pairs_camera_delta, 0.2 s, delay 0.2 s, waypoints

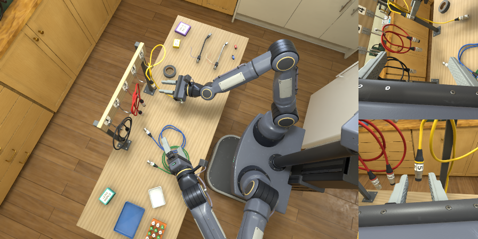R -77 -155 1033, -93 -14 34, 24 -93 27, 36. L -28 107 893, -35 -70 61, 50 41 76, 110. Base. Camera 1222, -1 -28 -96

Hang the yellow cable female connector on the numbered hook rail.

R: position x=+0 y=+0 z=-3 rotation rx=+0.0 ry=-0.4 rz=+0.0 | L: position x=+0 y=+0 z=+0 | base forward=+0 left=+0 turn_left=+0.0
